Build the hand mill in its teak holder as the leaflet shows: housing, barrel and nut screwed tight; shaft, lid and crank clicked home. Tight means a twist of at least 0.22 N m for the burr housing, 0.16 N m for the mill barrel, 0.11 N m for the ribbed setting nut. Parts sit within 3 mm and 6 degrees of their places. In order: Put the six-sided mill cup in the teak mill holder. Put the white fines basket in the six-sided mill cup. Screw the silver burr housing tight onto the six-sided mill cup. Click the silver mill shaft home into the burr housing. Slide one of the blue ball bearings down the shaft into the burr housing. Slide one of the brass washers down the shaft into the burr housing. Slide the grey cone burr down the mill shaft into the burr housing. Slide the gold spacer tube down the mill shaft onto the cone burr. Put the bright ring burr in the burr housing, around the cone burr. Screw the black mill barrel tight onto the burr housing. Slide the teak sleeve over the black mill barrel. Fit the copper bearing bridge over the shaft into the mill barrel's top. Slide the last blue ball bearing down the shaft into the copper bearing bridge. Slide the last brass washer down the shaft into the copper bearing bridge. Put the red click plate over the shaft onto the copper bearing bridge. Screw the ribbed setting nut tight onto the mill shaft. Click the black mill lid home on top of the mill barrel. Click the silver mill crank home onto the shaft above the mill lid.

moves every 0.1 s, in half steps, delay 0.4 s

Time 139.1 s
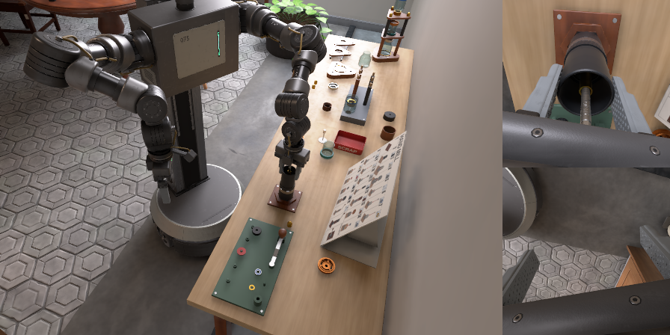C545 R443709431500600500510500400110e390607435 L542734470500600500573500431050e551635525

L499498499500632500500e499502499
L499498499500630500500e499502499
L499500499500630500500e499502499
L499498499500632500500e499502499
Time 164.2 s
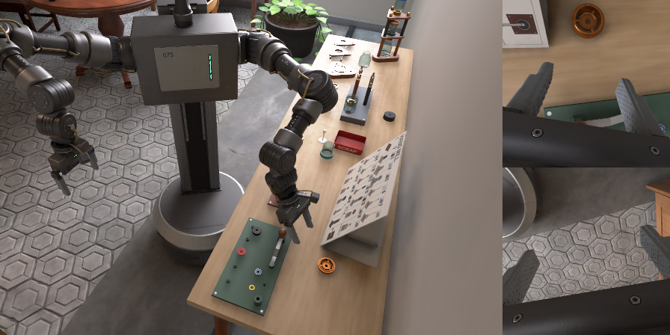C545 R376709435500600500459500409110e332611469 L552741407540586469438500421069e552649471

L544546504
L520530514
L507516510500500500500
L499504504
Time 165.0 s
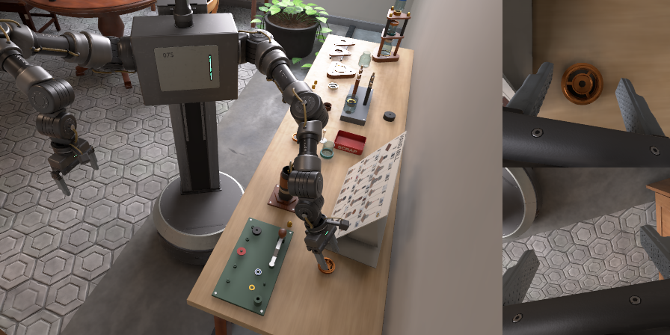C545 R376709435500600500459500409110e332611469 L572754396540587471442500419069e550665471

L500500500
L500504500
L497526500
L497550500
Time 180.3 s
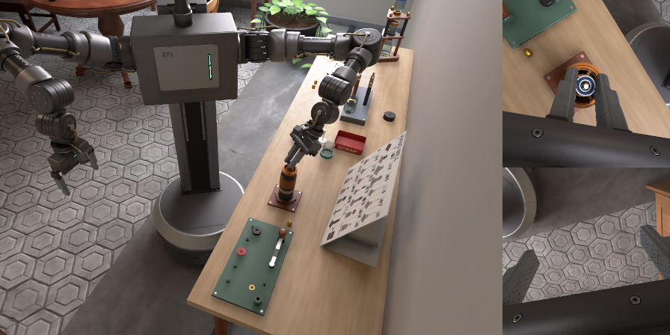C545 R376709436500600500459500409110e332611469 L540719469454586479459501591019e603643535

L499490501
L499478501
L500470500
L499470499
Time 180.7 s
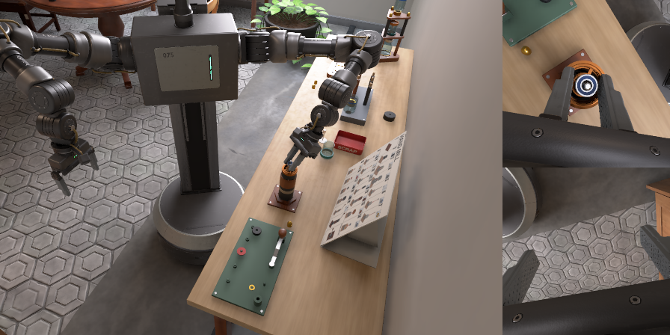C545 R376709435500600500459500409110e332611469 L540722469454586479459500591026e603643534

L499476499
hold
hold
hold
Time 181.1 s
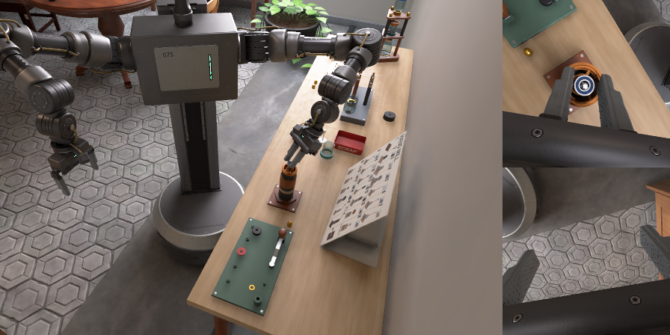C545 R376709435500600500459500409110e332611469 L540717469454586479459500591026e603642535

L501500501500500500485
hold
hold
hold
L500508500
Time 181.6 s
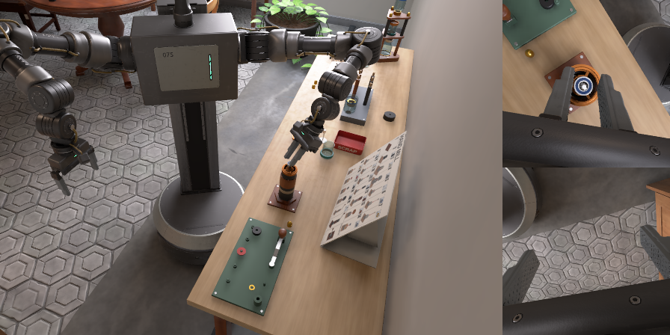C545 R376709435500600500459500409110e332611469 L540715469454586479459500591026e603641535

L499520499
L500532500
L500536500
L501542501
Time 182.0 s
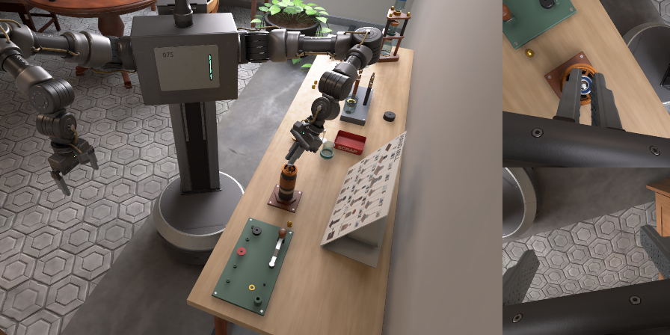C545 R376709435500600500459500409110e332611469 L540715469454586479459500591011e603641536

hold
hold
hold
hold
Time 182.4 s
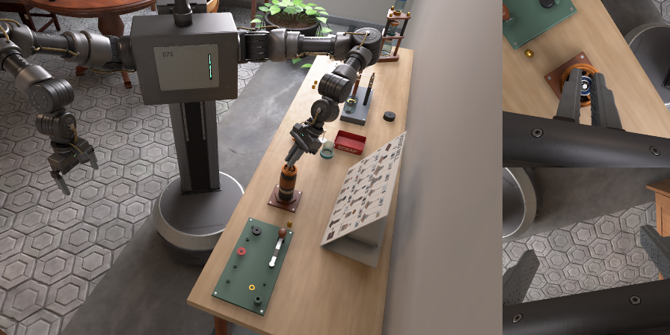C545 R376709436500600499459500409110e332611469 L539719469454586478459501591011e603643535

L500526500
L500536500
L500542500
L500540500
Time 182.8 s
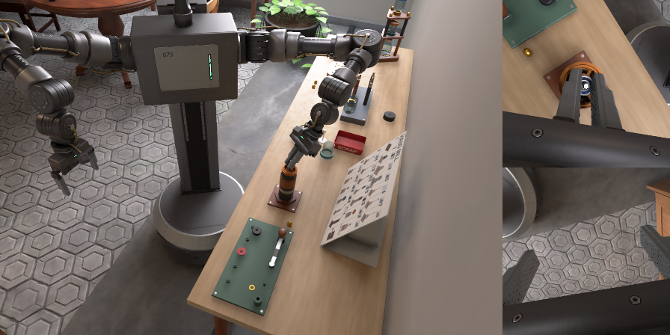C545 R376709436500600500459500409110e332611469 L540720469454586478459501591011e603644535

L500532500
hold
hold
hold
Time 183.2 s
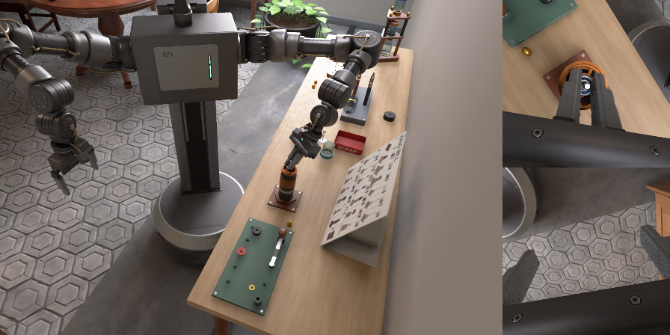C545 R376709436500600500459500409110e332611469 L539724469454586478459501591011e603645534

L501492501
L500454500
L499406493501498499500
L497384483500492500500e491446506
L489416446500482500500
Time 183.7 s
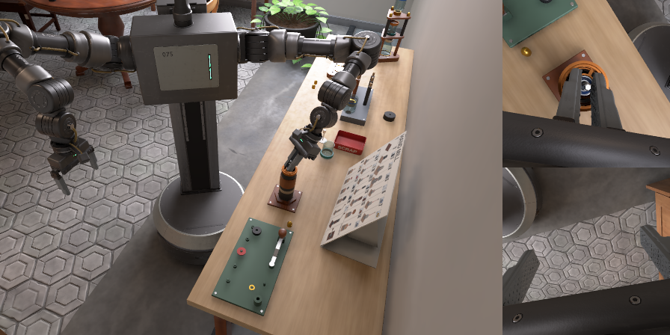C545 R376709436500600500459500409110e332611469 L540724469454586478459501591011e603645534

L480466404500472500500
L478518375503464500500
L481542367500458500518
L481556373500452500500
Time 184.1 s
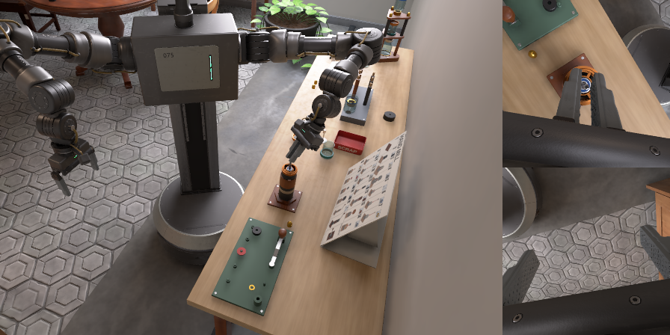C545 R376709435500600500459500409110e332611469 L539707467455586478456500590011e602636534

L481560378499448499500e449518401
L481564381499446499500e441520401
L482566380497446500500
L483570381497446500500
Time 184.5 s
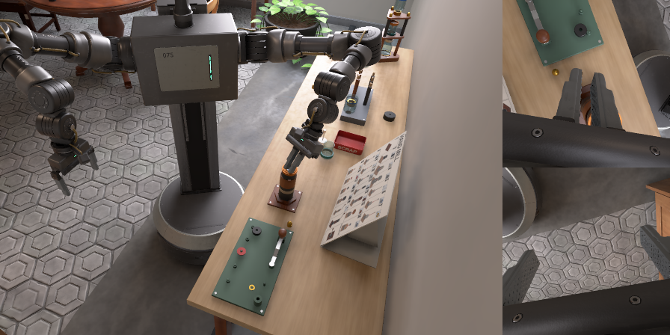C545 R376709435500600500459500409110e332611469 L535711440463587467432499574012e594636514

L485572383497448500500
L485574388499452499500
L483574390499454499500
L483572395499462499500
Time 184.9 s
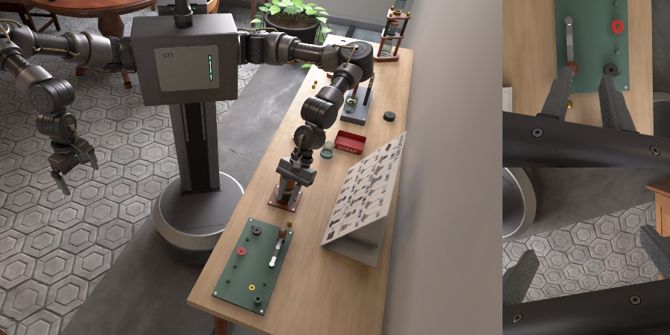C545 R376709435500600500459500409110e332611469 L532722420475587457413499549029e582641495

L485568402499470499500
L489556421499482499500
L490544439
L496524467
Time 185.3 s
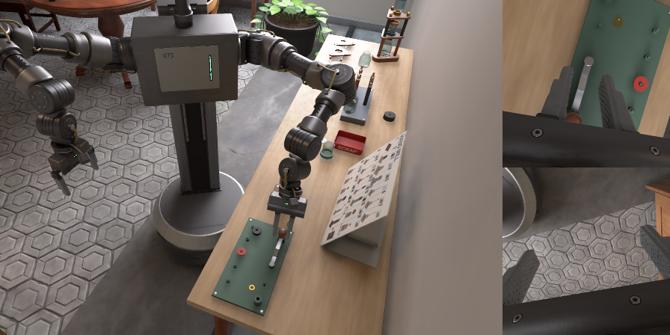C545 R376709435500600500459500409110e332611469 L529736398490587451402499519029e564652478

hold
hold
hold
hold
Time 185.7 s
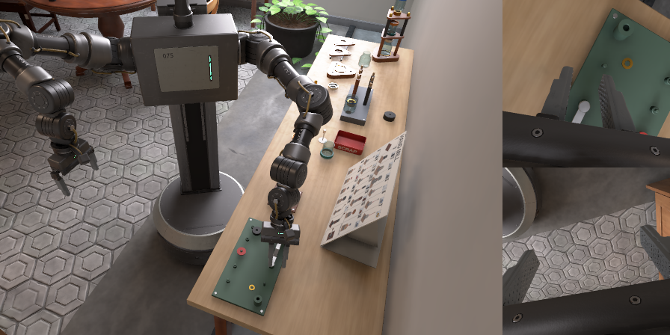C545 R376709435500600500459500409110e332611469 L527747383495587451400500509029e550661470

B500500499
B500500489
L500500500 B500500473
L496500499 B500500460
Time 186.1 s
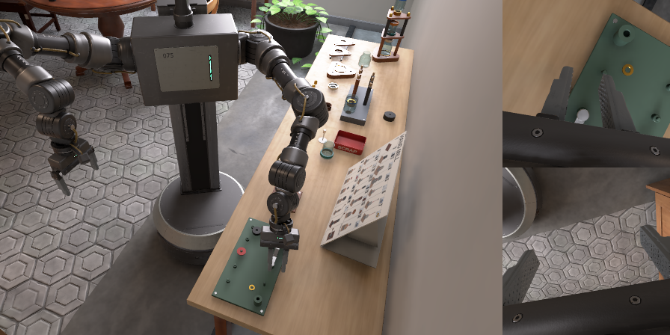C545 R376709435500600500459500409110e332611469 L527747383496587450400500509029e550661470

R494502503 L493498499500500500500 B500500462
B500500476
L504500501
R508496497 L510502501
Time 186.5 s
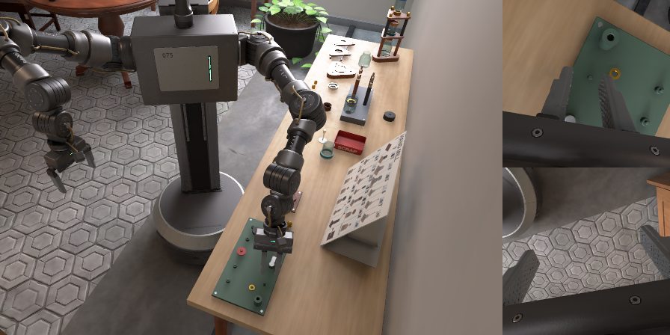C545 R368709440500600500453500412110e326611476 L516747378492587451401500515029e544661464

hold
hold
hold
hold
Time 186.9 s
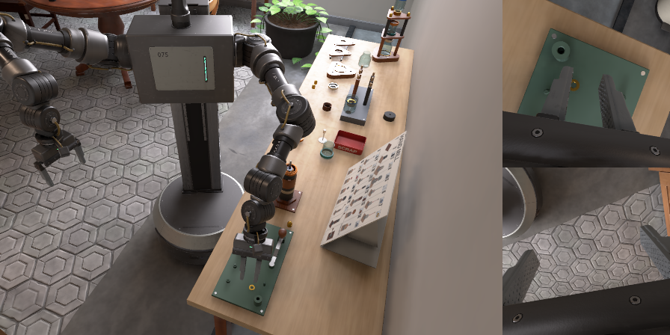C545 R363709443500600500449500414110e322611482 L508747375490587451402500519029e540661460

hold
hold
hold
hold
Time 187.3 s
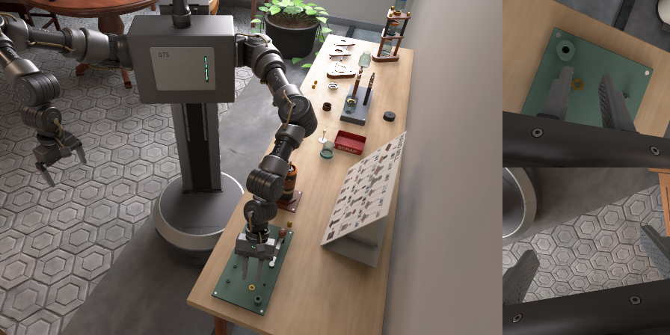C545 R363709443500600500450500414110e323611481 L507747375490587451402500519029e540661460

L500522500
L503546500
L504566501
L504566499
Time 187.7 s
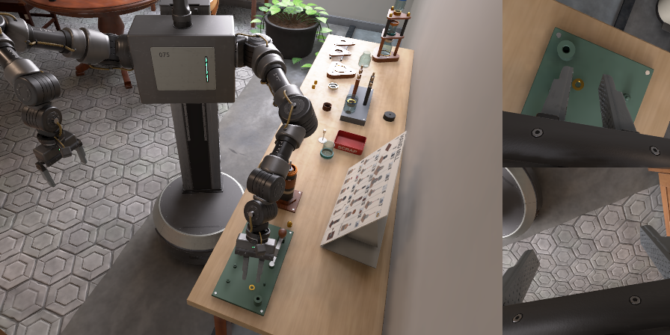C545 R363709443500600500450500414110e323611481 L508747375490587451402500519029e540661460

L503556500
L501540501
L499520501
hold
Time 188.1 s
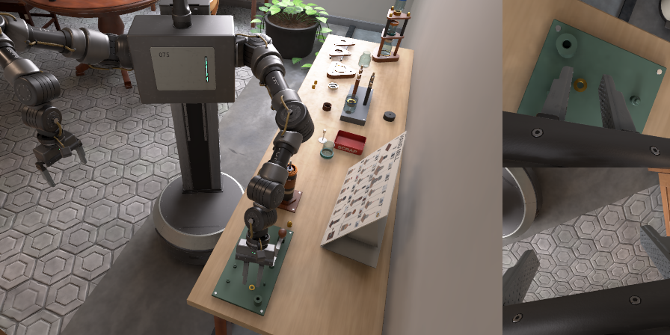C545 R363709443500600500450500414110e323611481 L508759375490587451402500519029e537669460

hold
hold
L500502500500500500484
hold
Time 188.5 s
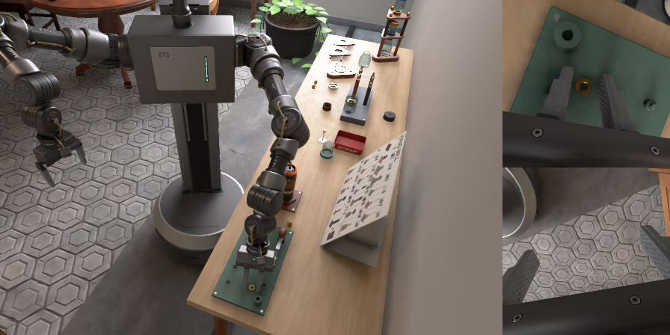C545 R363709443500600500450500414110e323611481 L508763375490586451402500519029e536673460

hold
hold
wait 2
L500502500500498500497
hold
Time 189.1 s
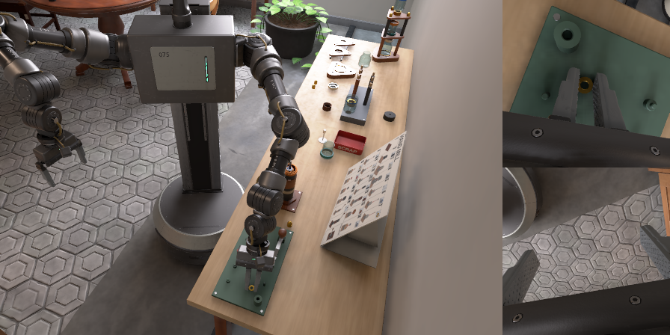C545 R363709443500600500450500414110e323611481 L508763375490586451402500519016e536673460

hold
L497480508500504500500
L494454520500506500500
L490426541500512500500
L483416565500516500500
L479410583500522500500
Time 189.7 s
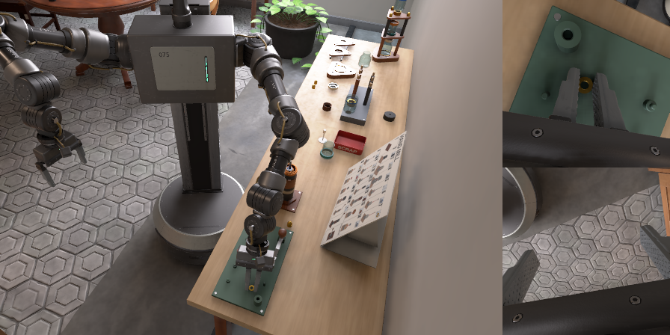C545 R363709443500600500450500414110e323611481 L508763375491586451402500518016e537672460

L474412590501526501500
L474414593503530500500e562428531
L471416596503530500500e555432533
L473418598501530499500e548432534
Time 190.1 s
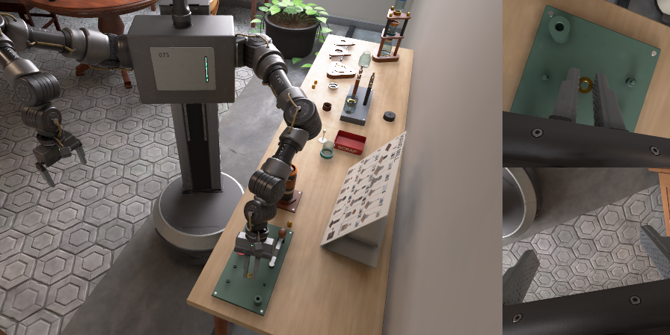C545 R363709443500600500450500414110e323611481 L506749385487586451404500527016e550659464

L471418599501530501500
L474422599501528501500
L473420598501526501500
L474426596501522499500
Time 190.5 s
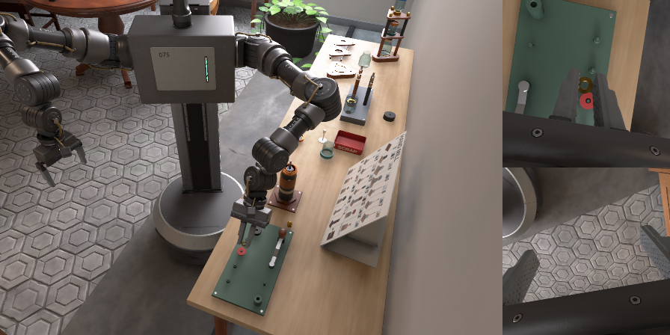C545 R363709443500600500450500414110e323611481 L499730405477586455412501547016e562646470

L476432589501518499500e515446527
L480444573e510454521
L486458554501506501500e503460517
L493476530e501478510
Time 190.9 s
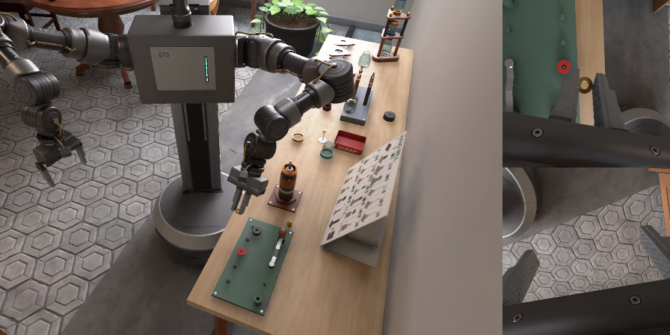C545 R363709443500600500450500414110e323611481 L495717422470586460420500560016e568636477

hold
hold
hold
hold
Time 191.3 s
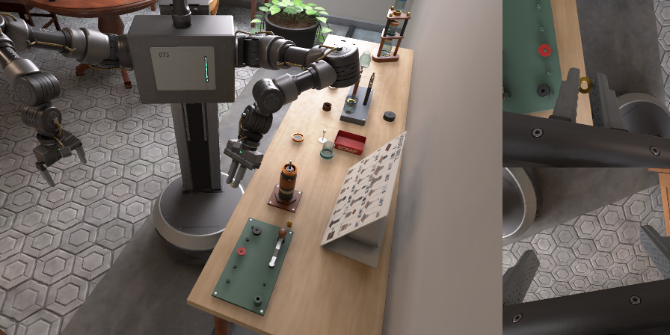C545 R363709443500600500450500414110e323611481 L491707435467586462425501566016e570628481

L499500501
L499498501
hold
hold
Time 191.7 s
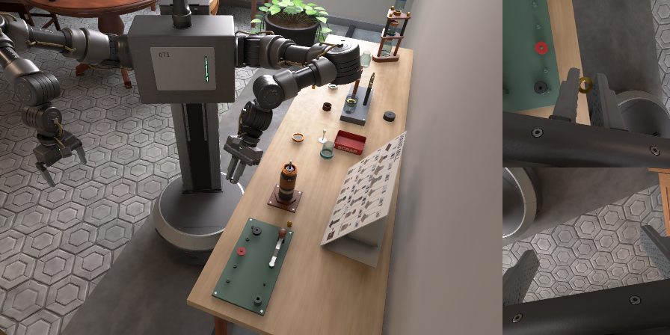C545 R363709443500600500450500414110e323611481 L491706436467586462425500566016e570628481

hold
B500500504
B500500515
L500500500 B500500532
R504498499 B500500548
L504500501 B500500561
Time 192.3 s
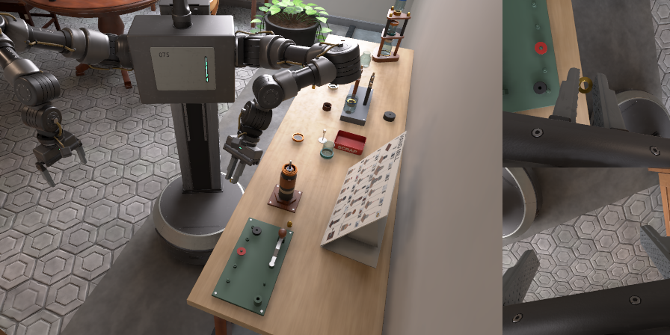C545 R363709443500600500450500414110e323611481 L491706436467586462425500566016e570628481

R506498500 L506500503 B500500569
R503500500 L503500503500498500500 B500500574
B500500574
B500500569
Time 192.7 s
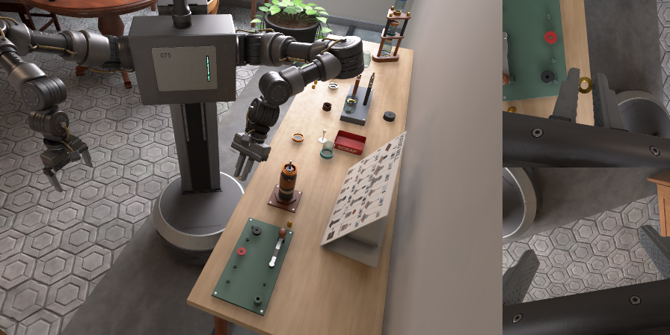C545 R375709435500600500458500409110e334611467 L503706441471587459419500558016e579628497

B500500560
B500500548
R497500500 B500500533
R494500500 B500500516
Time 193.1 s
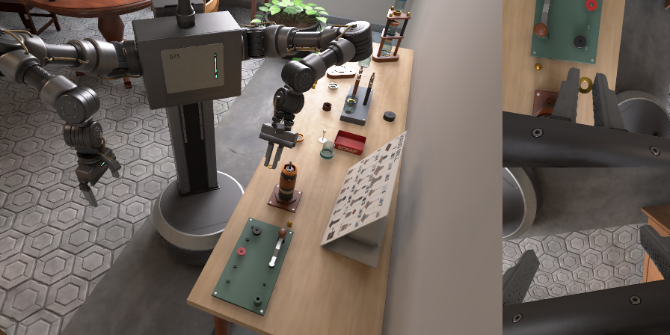C545 R404709424500600500478500402110e357611446 L527706456480587454408500539016e590628526

R493500501 L496498496
L496498496501502499500
hold
hold
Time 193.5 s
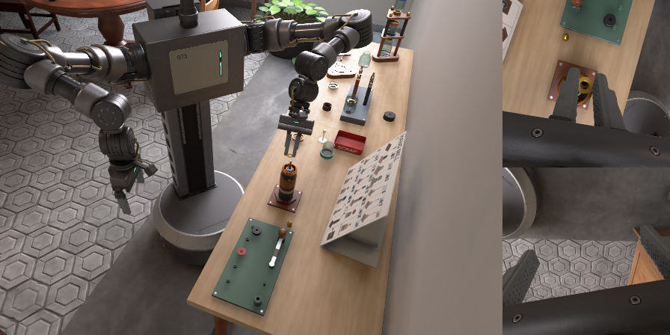C545 R422709420500600500491500400110e369611437 L541706467486586452404500527016e593628542

hold
L504522504
L507542507499498501500
L507542507
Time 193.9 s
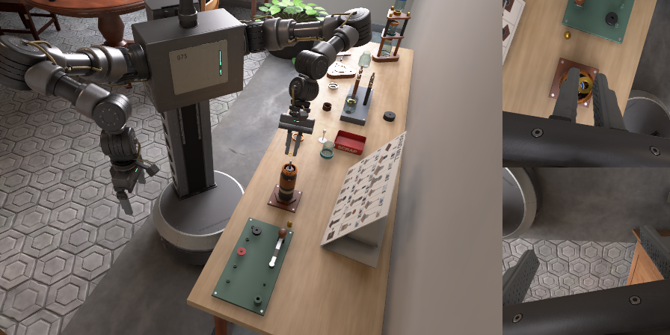C545 R421709420500600500491500400110e368611438 L540706467486587452404500528016e592627540

L504522501
hold
hold
hold
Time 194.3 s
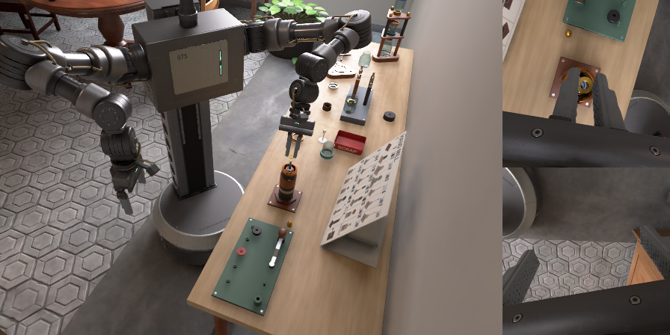C545 R421709420500600500491500400110e368611438 L541712468486587452404500527016e594632541

L500504503
L500508503501500499500
L500512503
L499514501
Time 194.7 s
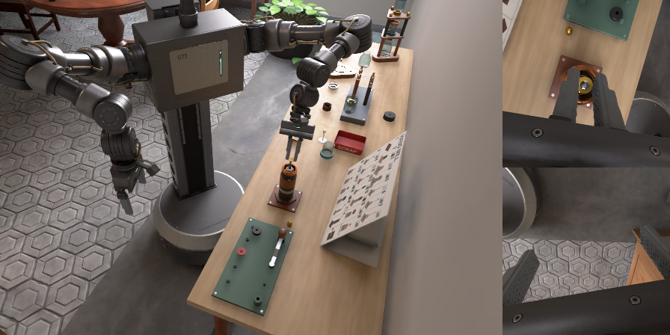C545 R421709420500600500491500400110e368611438 L541712468486586452404500527016e594633541

L499518501
L499520501
L501522501
L501524501
